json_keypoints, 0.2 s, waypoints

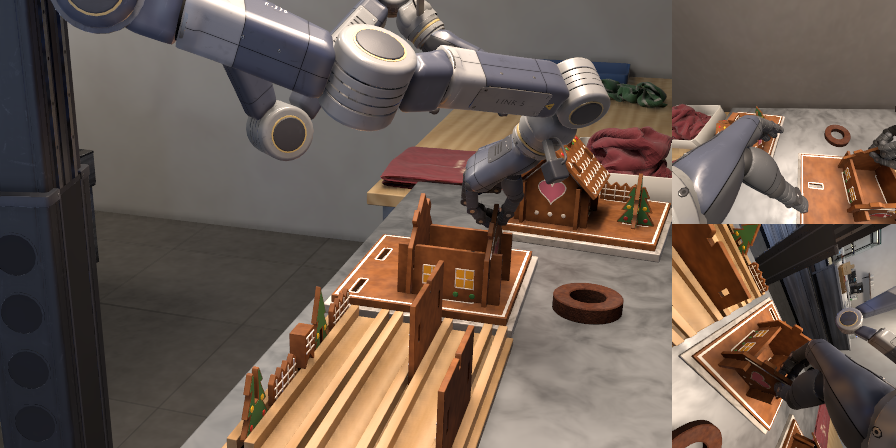R 542 54 141, 16 45 -88, -98 15 -10, 2, tips 16 40 123, 20 58 123, 4 56 122, -10 40 66, -22 39 60. L 512 281 255, 9 -50 -86, -99 -17 0, 96, tips 15 12 123, 21 -106 124, 4 -106 125, -13 -107 122, -28 -104 102. Base. Camera 414 -1183 559, -8 94 -33, 100 8 0
{"right": {"points": [522.7, 0.3, 246.7, 552.5, 52.7, 142.4, 531.2, 55.9, 140.2], "thumb": [15.7, 40.2, 123.4], "index": [20.2, 57.8, 123.4], "middle": [3.7, 56.0, 121.6], "ring": [-9.8, 40.1, 65.9], "little": [-21.5, 39.1, 59.5]}, "left": {"points": [501.2, 341.0, 359.0, 454.5, 271.5, 255.3, 568.8, 291.5, 255.3], "thumb": [15.0, 12.0, 123.1], "index": [21.1, -105.6, 124.2], "middle": [4.0, -106.2, 125.3], "ring": [-12.6, -106.9, 121.5], "little": [-28.1, -104.4, 102.2]}, "base": [0.0, 0.0, 0.000]}

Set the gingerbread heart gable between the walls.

{"right": {"points": [522.5, 0.4, 244.6, 551.5, 52.5, 140.0, 531.8, 55.5, 137.9], "thumb": [16.2, 47.8, 120.9], "index": [20.3, 53.8, 122.4], "middle": [3.7, 53.5, 120.6], "ring": [-9.9, 40.6, 66.0], "little": [-20.9, 39.1, 59.7]}, "left": {"points": [501.4, 340.8, 359.0, 454.7, 271.3, 255.2, 568.9, 291.3, 255.3]}, "base": [-0.1, 0.1, 0.000]}
